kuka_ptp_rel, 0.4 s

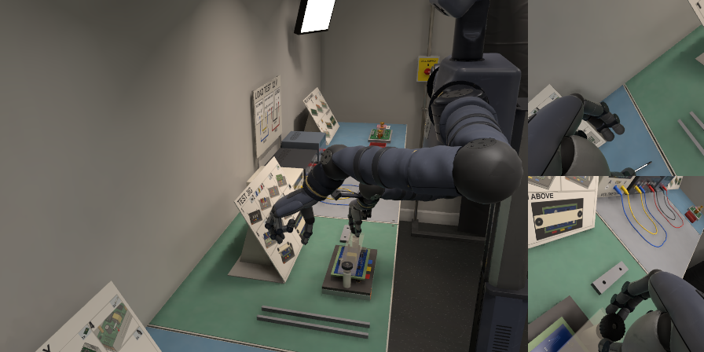R joints -7 1 -44 110 -43 -115 100, 317 -103 104, 1 -1 -100, 34 -94 1, 28, tips 15 26 125, 23 68 126, 6 69 126, -10 43 56, -22 42 51. L joints 76 95 -91 135 51 -52 53, 409 359 312, 0 0 -100, -100 0 0, 40, tips 15 -19 124, 24 -74 125, 6 -75 125, -10 -40 66, -21 -39 60. Torso joints 930. Base. Camera 170 1248 822, 30 -88 -36, -95 -30 -5

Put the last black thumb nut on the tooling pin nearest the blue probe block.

R: PTP_REL {A1 -0.79, A2 11.69, A3 -5.74, A4 8.22, A5 6.63, A6 11.68, A7 -14.27}
R: GRIP(37.3)
R: SET_thumb({thumb_x -0.2, thumb_y -3.2, thumb_z 0.1})
R: SET_index({index_x 0.7, index_y 4.7, index_z 0.1})
R: SET_middle({middle_x -0.1, middle_y 5.1, middle_z 0.3})
R: SET_ring({ring_x 0.1, ring_y -0.3, ring_z 4.1})
R: SET_little({little_x 0.3, little_y -1.2, little_z 4.8})
L: PTP_REL {A1 0.03, A2 -0.01, A3 0.03, A4 0.21, A5 -0.12, A6 -0.19, A7 0.19}
L: GRIP(40.2)
